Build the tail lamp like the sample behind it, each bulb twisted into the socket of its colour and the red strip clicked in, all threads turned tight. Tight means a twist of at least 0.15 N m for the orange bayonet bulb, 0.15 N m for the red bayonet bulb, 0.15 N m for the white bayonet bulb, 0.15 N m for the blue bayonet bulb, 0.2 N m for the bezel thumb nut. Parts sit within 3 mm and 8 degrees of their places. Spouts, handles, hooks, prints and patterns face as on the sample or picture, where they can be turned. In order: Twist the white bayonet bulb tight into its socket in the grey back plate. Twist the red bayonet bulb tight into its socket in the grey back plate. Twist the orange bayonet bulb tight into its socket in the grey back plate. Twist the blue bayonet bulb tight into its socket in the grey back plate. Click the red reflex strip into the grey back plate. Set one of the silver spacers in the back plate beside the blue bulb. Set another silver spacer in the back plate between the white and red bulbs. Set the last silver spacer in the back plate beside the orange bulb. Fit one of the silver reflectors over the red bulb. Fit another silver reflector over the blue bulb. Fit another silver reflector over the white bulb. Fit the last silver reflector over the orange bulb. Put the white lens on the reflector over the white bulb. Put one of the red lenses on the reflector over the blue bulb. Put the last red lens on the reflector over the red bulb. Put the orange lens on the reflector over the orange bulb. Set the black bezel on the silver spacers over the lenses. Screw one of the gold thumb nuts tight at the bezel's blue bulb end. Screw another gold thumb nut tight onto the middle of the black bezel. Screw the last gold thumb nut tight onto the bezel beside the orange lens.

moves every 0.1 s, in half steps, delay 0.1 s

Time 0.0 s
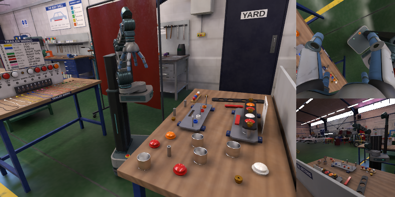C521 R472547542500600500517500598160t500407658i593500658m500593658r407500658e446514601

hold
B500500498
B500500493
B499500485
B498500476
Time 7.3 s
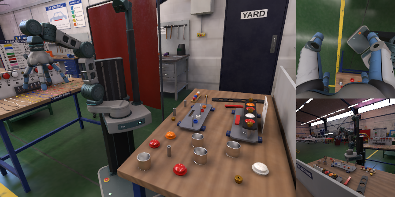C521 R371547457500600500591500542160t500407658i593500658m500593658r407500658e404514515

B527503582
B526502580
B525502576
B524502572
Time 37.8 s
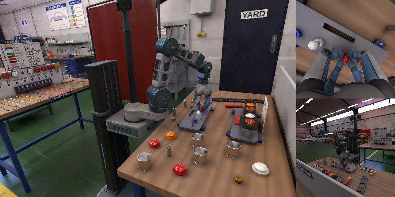C521 R583615508500600500573500568021t500480658i519500658m500520658r480500659e525515482

R500498500500506500500t500525485i466500477m500464475r534500476
R500498500500536500500i467500477
R500498500500566500500
R500498500500582500500
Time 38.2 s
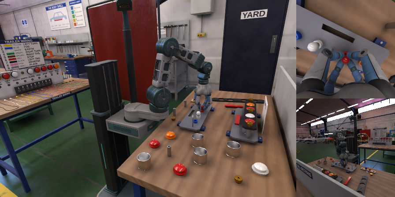C521 R583616508500600500580500560017t500482657i518500657m500518657r482500657e525515483

R500498500500586500500
R500496500500586500500
R500496500500580500500
R500496500500552500500
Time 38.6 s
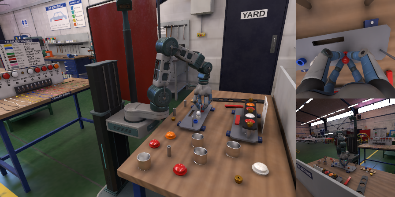C521 R583616508500600500600500504017t500482657i518500657m500518657r482500657e525515484

R499496498500524500500
hold
hold
hold
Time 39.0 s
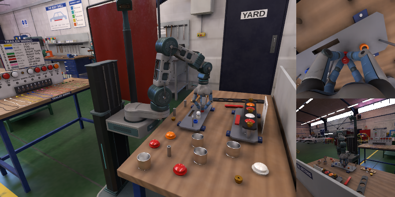C521 R583616508500600500598500481017t500482657i517500656m500518657r481500657e525515485

hold
hold
R499494498
R499492498
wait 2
Rt500514493i481500489m500479488r521500488
R499488498t500501499i498500499m500498499r502500499
R499480498t500498500i502500500m500502500r498500500
R499468498t500496500i503500500m500504500r496500500
R499460498t500497499i503500499r496500499
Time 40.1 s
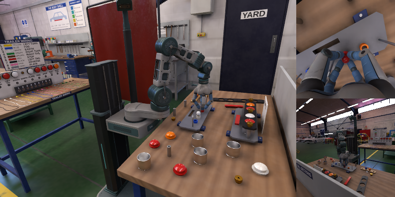C521 R583614508500600500598500480021t500480657i520500657m500520658r480500657e524515484

R500464500t500496500m500504500r497500500
R500476500i503500500r498500500
R498492501i502500501
Ri502500501
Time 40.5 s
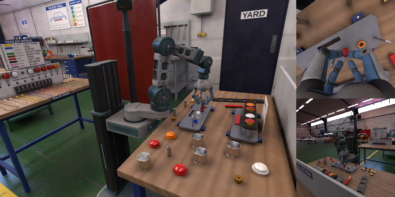C521 R583607508500600500598500480028t500476657i523500657m500524658r477500657e521514483

hold
R500500500
hold
R500502500
R501504502
hold
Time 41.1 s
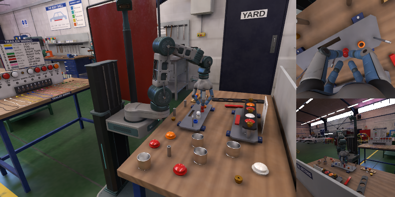C521 R583607508500600500598500480029t500476657i524500657m500524658r476500657e521514483

hold
hold
R500478504t500497500i503500500m500503500r497500500
R503458516500498500500
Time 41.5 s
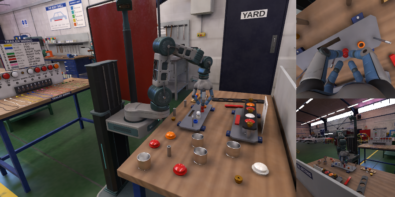C521 R583607508500600500598500480030t500476657i524500657m500524658r476500657e521514484

R508454547500492500500
R514464577500488500500
R516482596498486501500
R514498602498484501500
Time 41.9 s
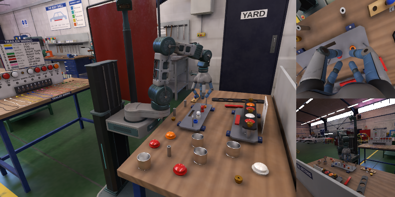C521 R585598520500600500599500486035t500473657i527500657m500527658r473500657e522514487

R514506603500484500500
R516508603502484499500
R516506603502484499500
R516506603502484499500
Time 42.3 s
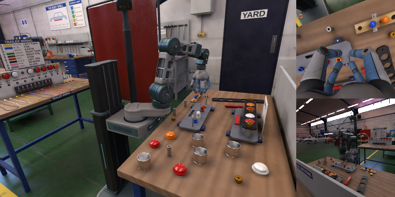C521 R588599542499600500600501498035t500473657i527500657m500527658r473500657e530516500

R516508603501484497500
R516508603499484498500
R516506603500484500500
R516508603502484499500
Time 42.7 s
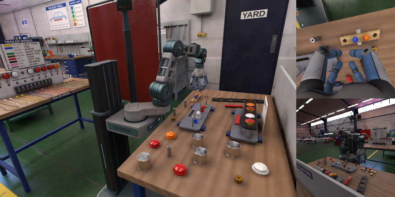C521 R592601564500600499600500509035t500473657i527500657m500527658r473500657e538520515

R515512594502484499500
R512516583502484499500
R509524558501484497500
R506526532501484497500
